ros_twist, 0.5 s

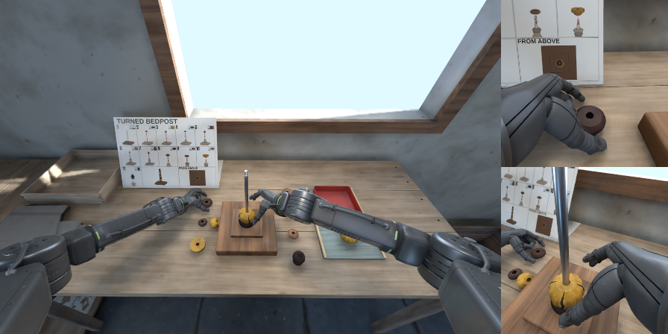R 522 -10 898, -2 57 -82, 100 4 0, 81, tips 13 -9 103, 20 86 105, 5 88 105, -9 34 55, -18 32 51. L 631 182 794, 20 -62 -76, -96 -27 -3, 43, tips 13 -1 104, 13 -77 106, 5 -36 62, -8 -34 55, -18 -32 50. Base. Head 0 42. Camera 138 1 1433, 74 0 -67, 0 -100 0

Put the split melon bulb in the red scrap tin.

right_twist: {linear: {x: -0.001, y: 0.017, z: -0.018}, angular: {x: 0.00, y: 0.00, z: 0.00}}
right_gripper: {position: 0.075}
right_thumb: {thumb_x: 0.000, thumb_y: 0.015, thumb_z: 0.002}
right_index: {index_x: 0.001, index_y: -0.008, index_z: 0.002}
right_middle: {middle_x: 0.000, middle_y: -0.007, middle_z: 0.000}
right_ring: {ring_x: 0.000, ring_y: 0.000, ring_z: 0.000}
right_little: {little_x: 0.000, little_y: 0.000, little_z: 0.000}
left_twist: {linear: {x: 0.000, y: 0.000, z: 0.000}, angular: {x: 0.00, y: 0.00, z: 0.00}}
left_gripper: {position: 0.043}
left_thumb: {thumb_x: 0.000, thumb_y: 0.000, thumb_z: 0.000}
left_index: {index_x: 0.000, index_y: 0.000, index_z: 0.000}
left_middle: {middle_x: 0.000, middle_y: 0.000, middle_z: 0.000}
left_ring: {ring_x: 0.000, ring_y: 0.000, ring_z: 0.000}
left_little: {little_x: 0.000, little_y: 0.000, little_z: 0.000}
cmd_vel: {linear: {x: 0.000, y: 0.000}, angular: {z: 0.000}}
head: {pan: 0.00, tilt: 0.00}
